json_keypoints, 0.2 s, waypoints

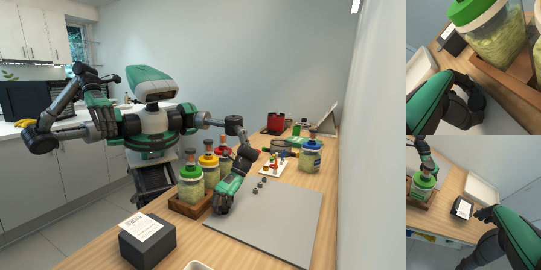R 424 -241 319, 1 -1 -100, 96 27 0, 96, tips 15 -12 123, 21 106 124, 4 106 125, -13 107 122, -28 104 102. L 644 102 25, 1 0 -100, -17 99 0, 37, tips 15 -21 124, 24 -72 125, 6 -73 125, -10 -40 65, -21 -39 59. Base. Camera 1198 -263 491, -86 44 -27, 46 89 -1
{"right": {"points": [423.1, -239.6, 438.9, 367.9, -256.1, 318.7, 479.7, -225.0, 319.1], "thumb": [15.0, -12.1, 123.1], "index": [21.1, 105.7, 124.2], "middle": [4.0, 106.3, 125.3], "ring": [-12.5, 106.7, 121.6], "little": [-28.1, 104.4, 102.2]}, "left": {"points": [642.7, 102.8, 145.0, 638.9, 130.4, 24.9, 648.5, 74.6, 25.1], "thumb": [15.2, -20.8, 124.4], "index": [23.6, -72.2, 125.4], "middle": [6.5, -72.7, 125.4], "ring": [-9.6, -40.0, 65.3], "little": [-21.0, -39.0, 58.8]}, "base": [0.0, 0.0, 0.000]}

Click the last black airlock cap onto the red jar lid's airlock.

{"right": {"points": [423.0, -239.5, 438.9, 367.8, -256.1, 318.7, 479.6, -225.0, 319.1]}, "left": {"points": [642.7, 102.9, 144.9, 640.3, 122.3, 24.8, 647.1, 82.7, 25.0], "thumb": [16.1, -36.9, 120.5], "index": [22.7, -66.1, 123.5], "middle": [6.5, -66.4, 122.7], "ring": [-9.6, -40.0, 62.7], "little": [-20.0, -39.0, 55.8]}}
